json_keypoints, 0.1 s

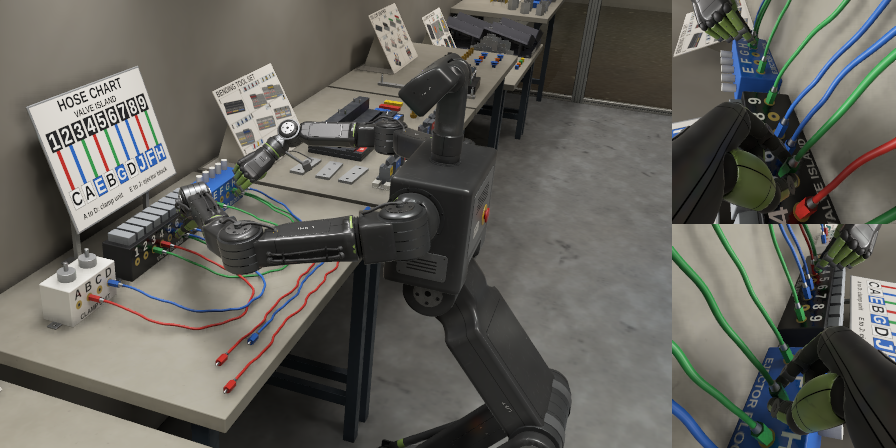R 671 -303 914, 61 3 -79, 1 100 4, 2, tips 14 35 124, 16 59 126, 7 45 62, -10 43 56, -22 42 51. L 670 9 916, 59 -1 -80, -3 100 -4, 2, tips 12 -36 123, 16 -60 125, 7 -45 63, -10 -43 56, -22 -42 51. Base. Camera -299 1544 1804, 31 -85 -43, -93 -36 5
{"right": {"points": [597.6, -305.9, 1009.3, 670.5, -313.7, 913.6, 670.7, -291.5, 914.5], "thumb": [14.2, 34.7, 124.4], "index": [16.3, 58.7, 125.7], "middle": [6.6, 45.2, 62.3], "ring": [-10.1, 42.6, 55.9], "little": [-21.9, 41.9, 50.7]}, "left": {"points": [598.5, 10.5, 1012.5, 669.5, 19.6, 915.6, 670.2, -2.1, 916.5], "thumb": [12.2, -35.8, 123.2], "index": [15.7, -59.9, 124.7], "middle": [6.6, -45.1, 62.6], "ring": [-10.0, -43.1, 55.7], "little": [-21.9, -41.8, 50.8]}, "base": [0.0, 0.0, 0.000]}

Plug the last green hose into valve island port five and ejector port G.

{"right": {"points": [601.4, -305.4, 998.9, 672.9, -312.5, 902.2, 673.1, -292.5, 903.1], "thumb": [16.1, 44.4, 122.0], "index": [17.6, 48.3, 122.4], "ring": [-10.3, 42.8, 55.6], "little": [-21.3, 41.4, 50.8]}, "left": {"points": [605.4, 9.2, 1001.8, 672.1, 18.5, 902.0, 673.0, -1.5, 902.8], "thumb": [13.7, -43.7, 120.7], "index": [17.0, -52.6, 121.9], "middle": [6.6, -45.2, 62.7], "ring": [-10.2, -43.4, 55.6], "little": [-21.5, -41.8, 50.8]}}
